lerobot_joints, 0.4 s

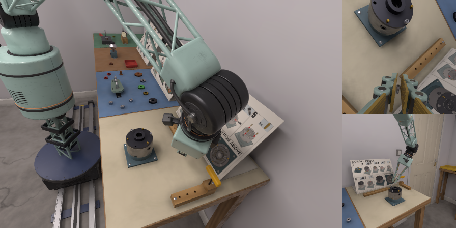R joints 114 65 57 21 76 -25, -243 -902 963, 43 11 -89, 90 -16 41, 8. Torso joints 220. Base. Camera -640 -920 1419, 77 15 -62, 27 -96 9
{"j1.pos": 114.1, "j2.pos": 65.3, "j3.pos": 57.3, "j4.pos": 21.1, "j5.pos": 75.9, "j6.pos": -24.6, "grip.pos": 5, "t1.pos": 220.5, "forward.pos": 0.0, "left.pos": 0.0, "turn_left.pos": 0.0}

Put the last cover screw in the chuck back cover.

{"j1.pos": 118.8, "j2.pos": 67.0, "j3.pos": 56.9, "j4.pos": 30.8, "j5.pos": 82.7, "j6.pos": -16.9, "grip.pos": 0, "t1.pos": 220.4, "forward.pos": 0.1, "left.pos": 0.1, "turn_left.pos": 0.0}
